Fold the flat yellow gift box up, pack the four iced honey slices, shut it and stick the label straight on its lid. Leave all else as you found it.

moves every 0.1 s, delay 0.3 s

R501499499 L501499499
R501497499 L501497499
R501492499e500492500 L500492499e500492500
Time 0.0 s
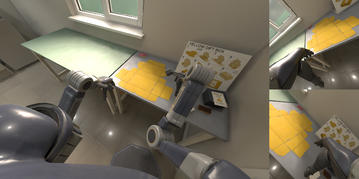C552 R565612341500600500530500595096t515488623i521606624m504606625r487607622l472604602e529614271 L463617338500600500470500404096t515512623i521394624m504394625r487393622l472396602e411618276 E517552

R500487499e500487499 L500487498e501487498
R500489498e500488499 L501488498e501488498
R501495498
hold
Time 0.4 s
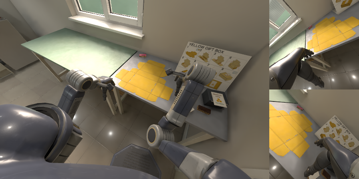C552 R566611341500600500530500595096t515488623i521606624m504606625r487607622l472604602e529615272 L463617338500600500470500404096t515512623i521394624m504394625r487393622l472396602e411618276 E517552

hold
hold
hold
B501501500
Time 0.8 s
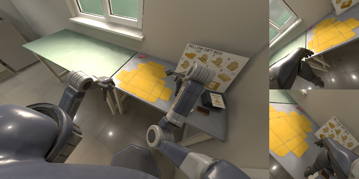C552 R565612341500600500530500595096t515488623i521606624m504606625r487607622l472604602e529614271 L463617338500600500470500404096t515512623i521394624m504394625r487393622l472396602e411618275 E517552

B504506497
B509514492
B515524488
B521533484
B526541480
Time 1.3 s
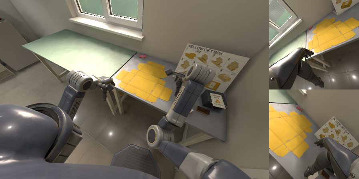C552 R565611341500600500530500595096t515488623i521606624m504606625r487607622l472604602e528614272 L463617338500600500470500404096t515512623i521394624m504394625r487393622l472396602e410618276 E517552

B530546476
B533550474
B535553473
B536554472
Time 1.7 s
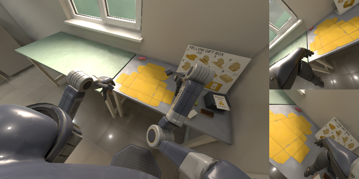C552 R565612342500600500530500595096t515488623i521606624m504606625r487607622l472604602e528614272 L463617338500600500470500404096t515512623i521394624m504394625r487393622l472396602e411618276 E517552

B535553472
B533550474
B530546477
B526540480
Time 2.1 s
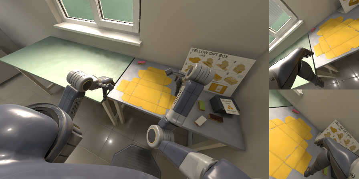C552 R566612341500600500530500595096t515488623i521606624m504606625r487607622l472604602e529614272 L463617338500600500470500404096t515512623i521394624m504394625r487393622l472396602e411618276 E517552

B521533483
B516525487
B510516492
hold
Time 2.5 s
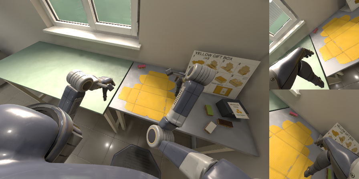C552 R566612341500600500530500595096t515488623i521606624m504606625r487607622l472604602e529614271 L463617337500600500470500404096t515512623i521394624m504394625r487393622l472396602e412618275 E517552

hold
hold
hold
hold
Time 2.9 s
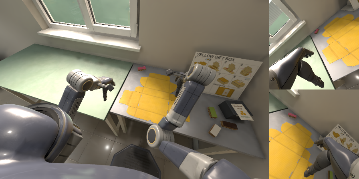C552 R566612340500600499530501595096t515488623i521606624m504606625r487607622l472604602e530614270 L463617337500600499470500404096t515512623i521394624m504394625r487393622l472396602e412618275 E517552

hold
hold
hold
hold
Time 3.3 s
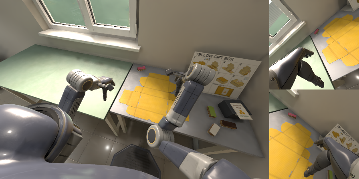C552 R565612341500600500530500595096t515488623i521606624m504606625r487607622l472604602e528614272 L463617338500600500470500405096t515512623i521394624m504394625r487393622l472396602e411618276 E517552

hold
E498501
E482506
E458515
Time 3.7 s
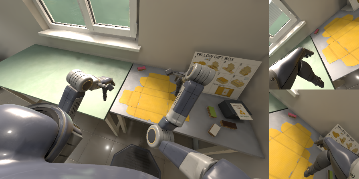C552 R565611341500600500530500595096t515488623i521606624m504606625r487607622l472604602e529614272 L463617338500600500470500404096t515512623i521394624m504394625r487393622l472396602e411618276 E517552

E438521
E438521
E457515
hold
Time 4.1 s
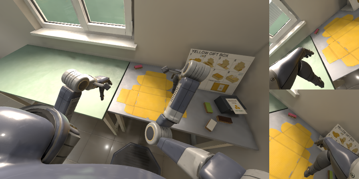C554 R558611346500600500524500597096t515488623i521606624m504606625r487607622l472604602e526614274 L456616335500600500477500403096t515512623i521394624m504394625r487393622l472396602e408617270 E513554

hold
hold
hold
hold
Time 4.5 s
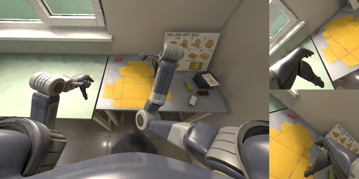C558 R533610356500600500502500600096t515488623i521606624m504606625r487607622l472604602e517612279 L435615324500600500498500400096t515512623i521394624m504394625r487393622l472396602e402616250 E500558

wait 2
L500499501500501500500
L499500505500503501500e500500506
L498500511500505502500e502501510
L498500517500508502500e503501515
L497500523500510502500e504500518
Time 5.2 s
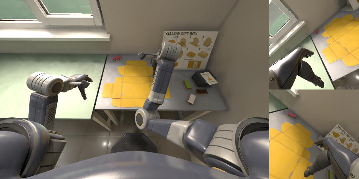C558 R532610357500600500501500600096t515488623i521606624m504606625r487607622l472604602e516612279 L434615324500600500498500400096t515512623i521394624m504394625r487393622l472396602e402616250 E500558

L496500527500512502500e506501522
L497500531501515501500e509501525
L500501534502517500500e512502527
L503502536503518499500e515502528
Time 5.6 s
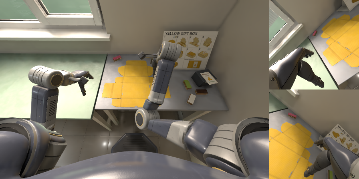C558 R532610357500600500502500600096t515488623i521606624m504606625r487607622l472604602e516612279 L432615332497600499487499401096t515512623i521394624m504394625r487393622l472396602e403616256 E500558

L507504537504519498500e518502529
L511506537505520497500e520501528
L515508536506521496500e523501527
L520510534507520494500e526501526
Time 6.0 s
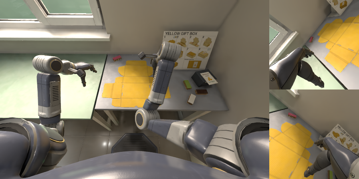C558 R532610357500600500502500600096t515488623i521606624m504606625r487607622l472604602e516612279 L432616347498600502463501407096t515512623i521394624m504394625r487393622l472396602e408616268 E500558

L525512531507519493500e527501523
L529514527507518492500e527500520
L532516522507517492500e527500517
L533516517507515492500e526500513
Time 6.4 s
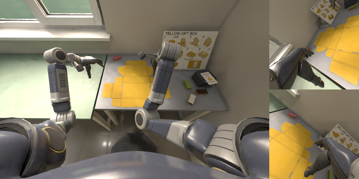C558 R532610356500600500502500600096t515488623i521606624m504606625r487607622l472604602e516612279 L439620364507599508436511424096t515512623i521394624m504394625r487393622l472396602e418617280 E500558

L531515513507512493500e523500510
L528513509506510493500e520500508
L524511506504508494500e516499506
L518508503503505496500e511499505
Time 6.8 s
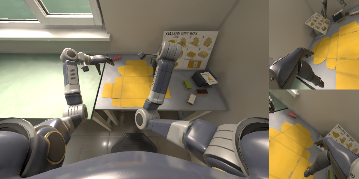C558 R532610356500600500502500600096t515488623i521606624m504606625r487607622l472604602e516612279 L453627374522596514421526445096t515512623i521394624m504394625r487393622l472396602e430617287 E500558

L511504501502503498500
L505501500
hold
hold
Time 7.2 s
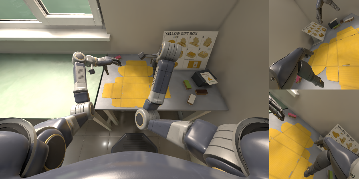C558 R531610356500600500502500600096t515488623i521606624m504606625r487607622l472604602e516612279 L464632378533593517418537457096t515512623i521394624m504394625r487393622l472396602e437617290 E500558

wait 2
L500499498
L501498497
hold
L501499499
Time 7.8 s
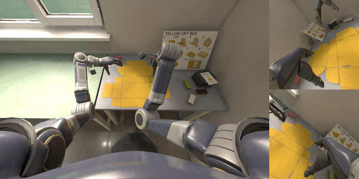C558 R531610356500600500501500600096t515488623i521606624m504606625r487607622l472604602e516612279 L465633378534593517418538458096t515512623i521394624m504394625r487393622l472396602e438617290 E500558

hold
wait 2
R500499501501498500500
R498498506501495499500e505500506
R496498511502491499500e510501509
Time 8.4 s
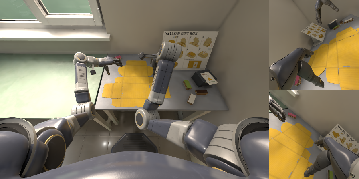C558 R531610356500600500501500600096t515488623i521606624m504606625r487607622l472604602e516612279 L465632378534593517418538458096t515512623i521394624m504394625r487393622l472396602e438617289 E500558

R496499515503487499500e513501511
R495500517504483499500e517502513
R494500519504481499500e522502514
R495502520505479498500e526502515
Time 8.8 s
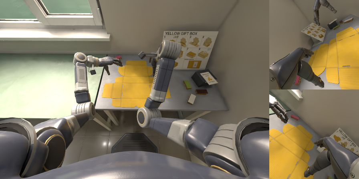C558 R530609360501600502491498600096t515488623i521606624m504606625r487607622l472604602e518612281 L465632378534593517418538458096t515512623i521394624m504394625r487393622l472396602e438617290 E500558

R497505519505477499500e529503514
R499509518504476500500e533503514
R502512516504476501500e536502512
R506515512504477502500e537503508
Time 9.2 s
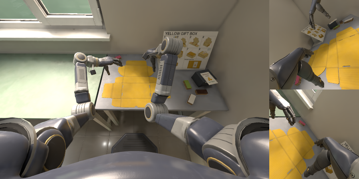C558 R528610370503600509461493592096t515488623i521606624m504606625r487607622l472604602e527613287 L465632378534593517418538458096t515512623i521394624m504394625r487393622l472396602e438617289 E500558

R509517509504478503500e538503505
R512519506503480505500e539502503
R516520503503484507500e538502500
R519520501502487509500e535502497
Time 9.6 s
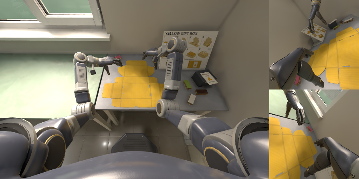C558 R529616377498599514431488572096t515488623i521606624m504606625r487607622l472604602e543614292 L465632378534593517418538458096t515512623i521394624m504394625r487393622l472396602e438617289 E500558

R520519499502489509500e532501495
R520517498503492509500e529500494
R520515496502494509500e525500493
R518512496502497508500e521500494
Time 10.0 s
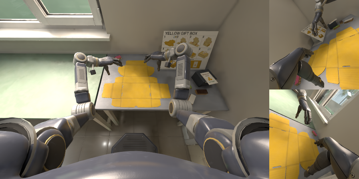C558 R535625378484597516418478553096t515488623i521606624m504606625r487607622l472604602e559615292 L465632378534593517418538458096t515512623i521394624m504394625r487393622l472396602e437617289 E500558

R515509497502498506500e517500494
R512506497501499505500e512499496
R508503498e507499498
R503502498500500501500
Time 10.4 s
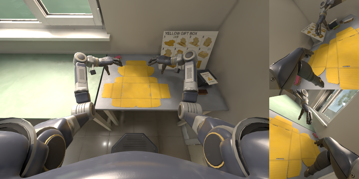C558 R543631377471594517418466546096t515488623i521606624m504606625r487607622l472604602e570616288 L465632378533593517417538458096t515512623i521394624m504394625r487393622l472396602e437617289 E500558

hold
hold
hold
hold
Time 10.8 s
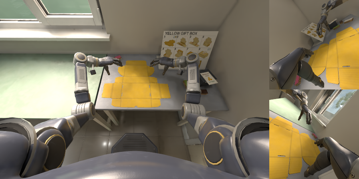C558 R546633377467593518419463545096t515488623i521606624m504606625r487607622l472604602e573616286 L465632378533593517417538458096t515512623i521394624m504394625r487393622l472396602e437617289 E500558

hold
R500498499
R500498498
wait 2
R500500499t500501500i500499500m500499500r500499500 L500500499t500499500i500501500m500501500r500501500
R499504499t500509501i500491501m500491500r500491500l500493504 L500505499t500491501i500509501m500509500r500509500l500507504
